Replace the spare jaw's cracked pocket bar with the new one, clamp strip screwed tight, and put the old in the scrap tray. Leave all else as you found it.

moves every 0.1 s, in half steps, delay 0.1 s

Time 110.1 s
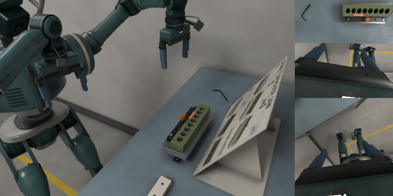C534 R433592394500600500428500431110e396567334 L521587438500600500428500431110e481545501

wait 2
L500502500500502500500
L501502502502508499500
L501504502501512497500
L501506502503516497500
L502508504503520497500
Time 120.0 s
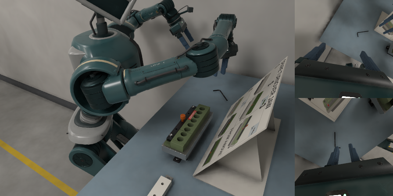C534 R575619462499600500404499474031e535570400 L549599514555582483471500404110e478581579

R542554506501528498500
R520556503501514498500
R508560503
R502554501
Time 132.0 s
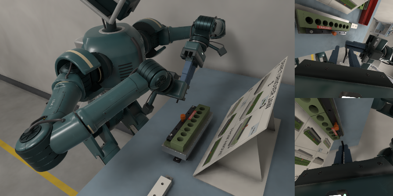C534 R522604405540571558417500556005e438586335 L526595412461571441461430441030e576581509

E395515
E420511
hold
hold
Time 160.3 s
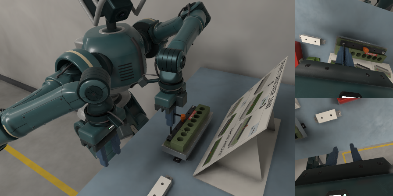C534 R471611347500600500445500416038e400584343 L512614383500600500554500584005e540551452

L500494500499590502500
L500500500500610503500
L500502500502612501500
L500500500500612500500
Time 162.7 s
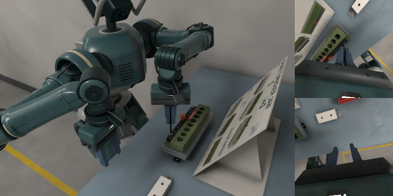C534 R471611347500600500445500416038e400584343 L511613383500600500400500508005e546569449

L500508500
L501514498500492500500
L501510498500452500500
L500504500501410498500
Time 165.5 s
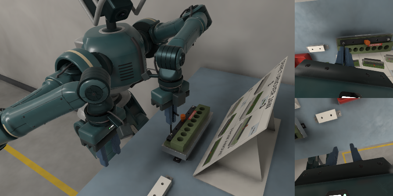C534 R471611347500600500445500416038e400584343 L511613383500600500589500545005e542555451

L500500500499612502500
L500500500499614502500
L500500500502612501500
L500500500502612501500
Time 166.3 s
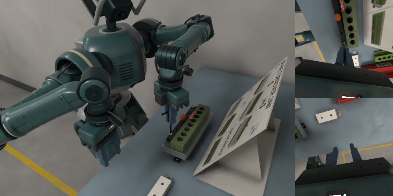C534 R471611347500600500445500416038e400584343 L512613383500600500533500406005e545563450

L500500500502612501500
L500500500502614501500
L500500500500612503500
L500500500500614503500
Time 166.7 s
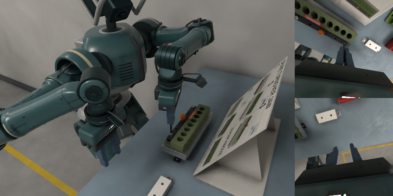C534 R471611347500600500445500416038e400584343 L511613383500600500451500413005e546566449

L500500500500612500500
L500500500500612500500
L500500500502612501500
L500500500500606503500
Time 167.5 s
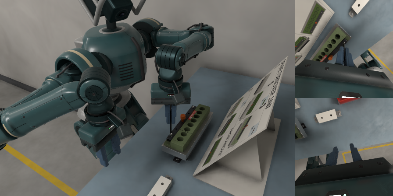C534 R471611347500600500445500416038e400584343 L511613383500600500400500508005e546570449

L500508500
L500516500500492500500
L500512500500452500500
L500504500501410498500
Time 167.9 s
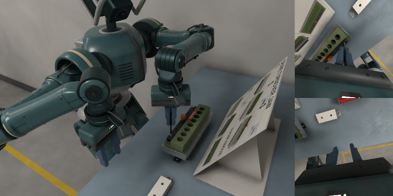C534 R471611347500600500445500416038e400584343 L512615383500600500401500484005e547570449

L500502500500392497500
L500502500500388497500
L500502500498388499500e499482504
L500502500500388500500
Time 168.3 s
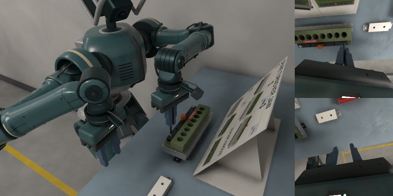C534 R471611347500600500445500416038e400584343 L512615383500600500438500422005e546567449

L500502500498386499500
L500502500500388497500
L500502500501388498500
L500502500501386498500
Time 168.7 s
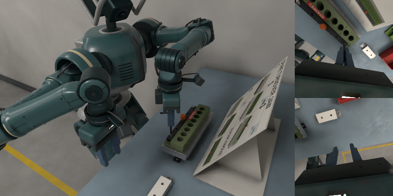C534 R471611347500600500445500416038e400584343 L512615383500600500517500402005e546565450

L500502500500386497500
L500502500500388497500
L500502500500388497500
L502502501500388497500
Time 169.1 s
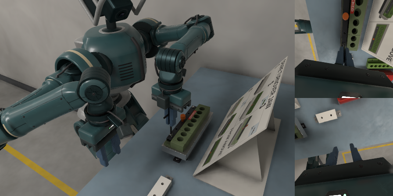C534 R471611347500600500445500416038e400584343 L512615383500600500586500448005e545561450

L502502501500388497500
L502502501500386497500
L500502500500388497500
L500502500500388497500e489476504
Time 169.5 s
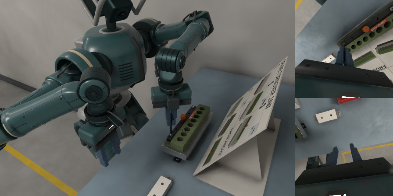C534 R471611347500600500445500416038e400584343 L511615383500600500595500530005e544558451

L502502501500388497500
L502500501501396498500
L502494501501434498500
L500488500501484498500
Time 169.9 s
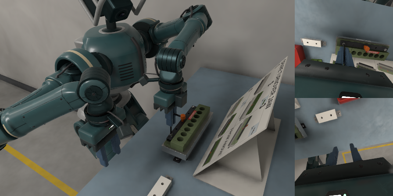C534 R471611347500600500445500416038e400584343 L511615383499600500554500584005e542553452

L500486500500544500500
L500494500500590500500
L500500500502608501500
L500500500500612503500
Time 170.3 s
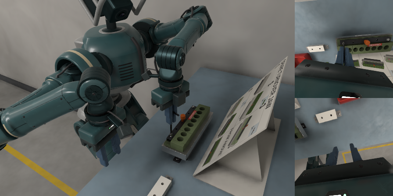C534 R471611347500600500445500416038e400584343 L512613383500600500589500545005e543556451

L500500500500612503500
L500500500499612502500
L498500499499614502500
L500500500500614503500
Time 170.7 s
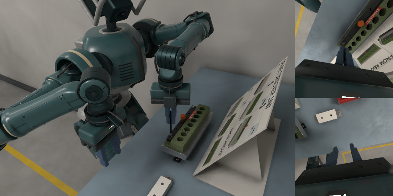C534 R471611347500600500445500416038e400584343 L511613383500600500593500462005e545560451

L500500500502612501500
L501500498502612501500
L500500500500614503500
L500500500500612503500e503508500
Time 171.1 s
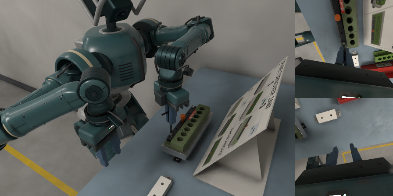C534 R471611347500600500445500416038e400584343 L512613383500600500533500406005e545564450

L500500500500612500500
L498500499500614500500
L500500500500612503500
L500500500500612503500
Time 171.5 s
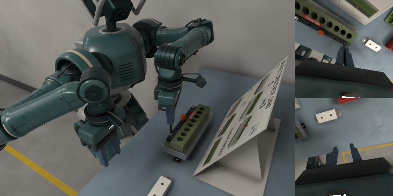C534 R471611347500600500445500416038e400584343 L512613383500600500451500413005e546566449

L500500500502612501500
L499500502502612501500
L500500500502614501500
L500500500499606502500
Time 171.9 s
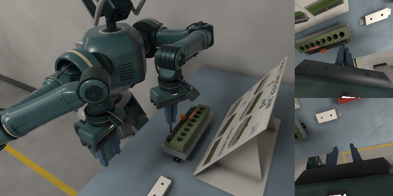C534 R471611347500600500445500416038e400584343 L512613383500600500402500478005e546569449

L500500500499566502500
L500500500500524500500
hold
hold
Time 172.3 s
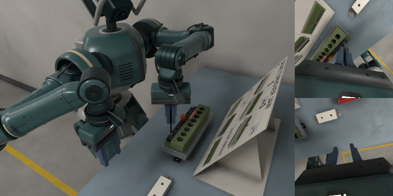C534 R471611347500600500445500416038e400584343 L511613383500600500400500508005e546570449

L500508500
L500516500500492500500
L500512500500454500500
L500504500500414500500
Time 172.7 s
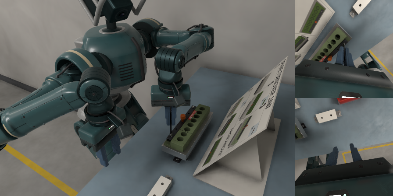C534 R471611347500600500445500416038e400584343 L512615383500600500401500485005e547570449

L500502500501396498500
L500502500500392497500
L500502500500392497500
L502502501498392499500
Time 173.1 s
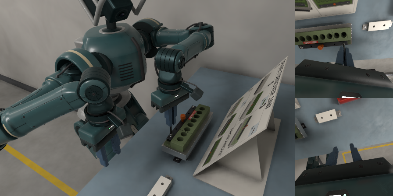C534 R471611347500600500445500416038e400584343 L512615383500600500443500418005e546568449

L500502500500392500500
L500502500500392500500
L500502500500392497500
L500502500500392497500
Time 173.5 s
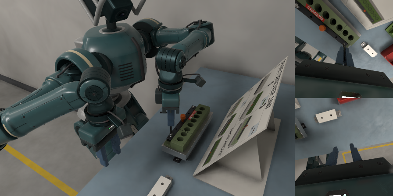C534 R471611347500600500445500416038e400584343 L512615383500600500510500400005e546566449

L500502500500390497500e495480503
L500502500500392497500
L500502500500392497500
L500502500498392499500
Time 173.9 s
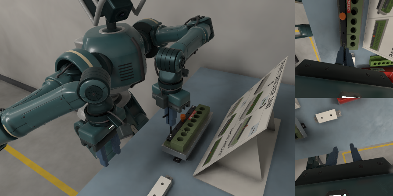C534 R471611347500600500445500416038e400584343 L511615383500600500579500439005e545562450

L502502501498392499500
L502502501501392498500
L500502500501394498500
L500502500500392497500
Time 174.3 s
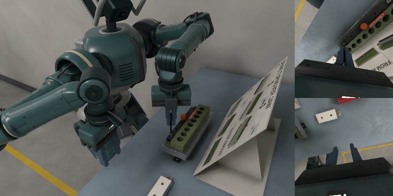C534 R471611347500600500445500416038e400584343 L511615383500600500597500526005e544559451

L500502500500392497500
L500500500501400498500
L501494498501440498500
L502486501500482500500
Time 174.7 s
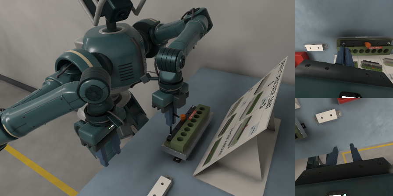C534 R471611347500600500445500416038e400584343 L512614383500600500568500573005e542556451

L500488500
L500494500
hold
hold
L500476500
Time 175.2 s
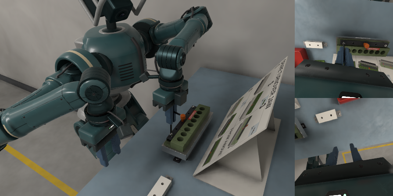C534 R471611347500600500445500416038e400584343 L511613383500600500568500574005e542555451

L502452501500504500500
L508448509500528500500
L514462520500554500500
L519482527500576500500
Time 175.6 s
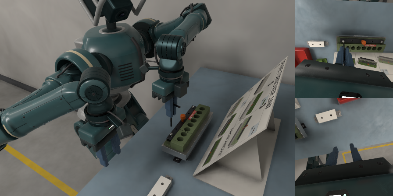C534 R471611347500600500445500416038e400584343 L513604384500600500578500563005e543552454

L523498532502592501500
L524504536500600503500
L526504538500602503500e539512531
L526502538502602501500
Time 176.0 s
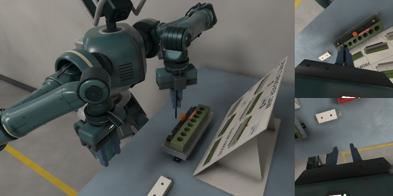C534 R471611347500600500445500416038e400584343 L518603392500600499600500499005e551555460

L523502538502600501500
L524504536500600503500
L524504536500602503500
L524504536502602501500
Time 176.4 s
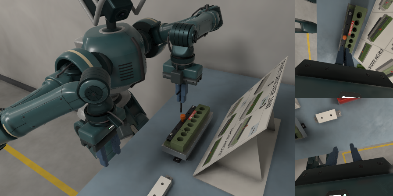C534 R471611347500600500445500416038e400584343 L523603400500600500572500430005e559559467

L524502536502602501500
L524502536502600501500
L524504536502600501500
L524504536500602503500e519500537
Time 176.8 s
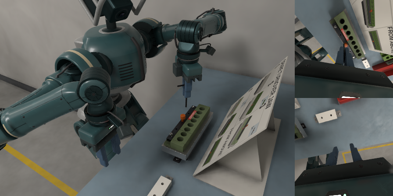C534 R471611347500600500445500416038e400584343 L528604408500600500504500400005e565565473

L524504536500602503500e518494541
L524502536499602502500e519508537
L524502536502600501500e517506538
L521506531502584501500e511496533
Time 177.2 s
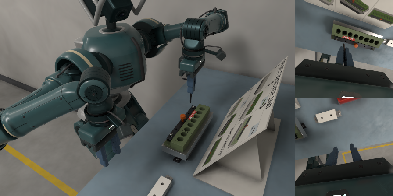C534 R471611347500600500445500416038e400584343 L534605417500600500427500431005e569565482

L515510523502566501500e509502526
L508518512500538500500
L505526504
L500520500
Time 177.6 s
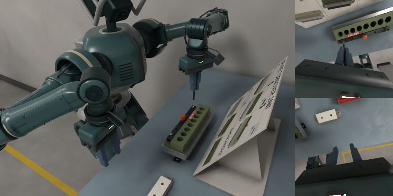C534 R471611347500600500445500416038e400584343 L537609420500600500410500457005e571566486

hold
hold
hold
L499508502500530500500
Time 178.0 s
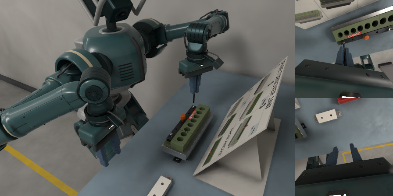C534 R471611347500600500445500416038e400584343 L537610420500600500410500457005e571567486

L500516503502562501500
L500518503500570503500
L497516503499562502500
L497510503500538500500
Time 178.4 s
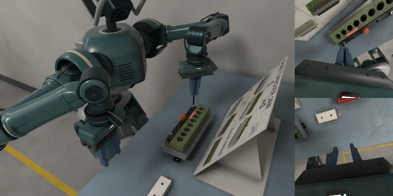C534 R471611347500600500445500416038e400584343 L536613420499600500400499497005e572572486

hold
hold
L501502498
L501506498
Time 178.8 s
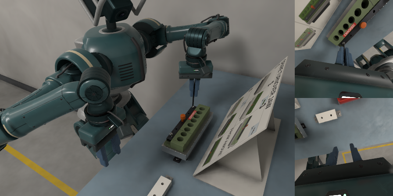C534 R471611347500600500445500416038e400584343 L536614420500600500400500508005e572572485

L500510500
L500510500500492500500
L500506500498452499500
L500502500498410499500e499486504
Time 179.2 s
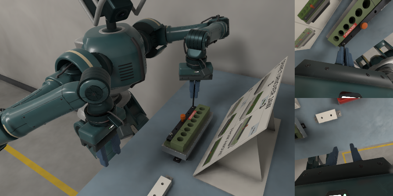C534 R471611347500600500445500416038e400584343 L536616420500600500400500493005e572573486

L500500500500392497500
L500500500501388498500
L500500500500388500500e496480505
L500500500498386499500
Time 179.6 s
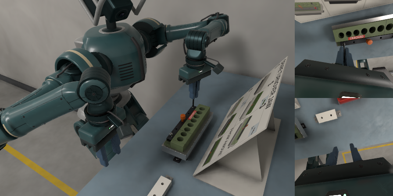C534 R471611347500600500445500416038e400584343 L536616420500600500430500429005e571568486

L500500500500386497500
L500500500501386498500
L500500500500388500500
L500500500500388497500e495474506
